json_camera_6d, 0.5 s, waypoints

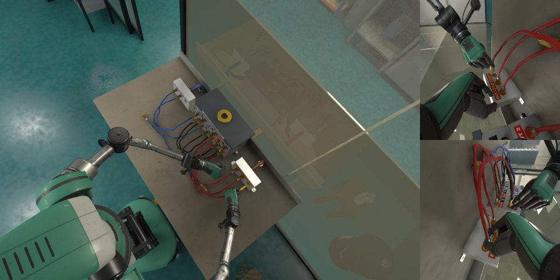R 154 276 1275, 61 -19 77, -57 -78 25, 0, tips 15 36 124, 16 57 125, 7 45 63, -10 42 57, -22 42 51. L 63 146 1260, 60 -21 77, -58 -78 24, 7, tips 15 -31 124, 15 -62 126, 6 -44 74, -10 -40 66, -21 -39 59. Base. Camera 1354, 9 -36 -93
{"right": {"position": [0.154, 0.276, 1.275], "rotation": [-0.555, 0.590, 0.586, -0.566, -0.785, 0.254], "gripper": 0.000, "thumb": [0.015, 0.036, 0.124], "index": [0.016, 0.057, 0.125], "middle": [0.007, 0.045, 0.063], "ring": [-0.010, 0.042, 0.057], "little": [-0.022, 0.042, 0.051]}, "left": {"position": [0.063, 0.146, 1.260], "rotation": [-0.549, 0.591, 0.591, -0.582, -0.778, 0.237], "gripper": 0.007, "thumb": [0.015, -0.031, 0.124], "index": [0.015, -0.062, 0.126], "middle": [0.006, -0.044, 0.074], "ring": [-0.010, -0.040, 0.066], "little": [-0.021, -0.039, 0.059]}, "base": [0.000, 0.000, 0.000]}

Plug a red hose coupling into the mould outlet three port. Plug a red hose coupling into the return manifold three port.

{"right": {"position": [0.157, 0.277, 1.287], "rotation": [-0.550, 0.594, 0.587, -0.576, -0.779, 0.249], "gripper": 0.000, "thumb": [0.016, 0.042, 0.122], "index": [0.017, 0.051, 0.123], "middle": [0.007, 0.045, 0.063], "ring": [-0.011, 0.043, 0.056], "little": [-0.021, 0.041, 0.052]}, "left": {"position": [0.063, 0.147, 1.263], "rotation": [-0.548, 0.591, 0.592, -0.582, -0.778, 0.237], "gripper": 0.006, "thumb": [0.015, -0.031, 0.124], "index": [0.015, -0.062, 0.126], "middle": [0.007, -0.043, 0.074], "ring": [-0.010, -0.040, 0.065], "little": [-0.021, -0.039, 0.059]}, "base": [0.000, 0.000, 0.000]}
